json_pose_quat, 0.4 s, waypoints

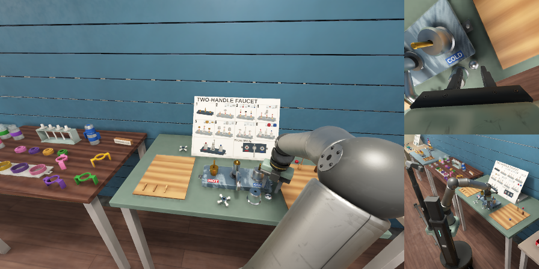R 202 -431 68, 6 0 -100, -94 -34 -5, 42. Base. Camera 3 94 594, 68 -54 -49, -62 -79 0
{"arm": {"position": [0.202, -0.431, 0.068], "rotation": [0.018, -0.817, 0.575, -0.023], "gripper": 0.042}, "base": [0.000, 0.000, 0.000]}

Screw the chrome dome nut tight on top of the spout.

{"arm": {"position": [0.198, -0.428, 0.055], "rotation": [0.000, -0.792, 0.611, -0.001], "gripper": 0.040}}
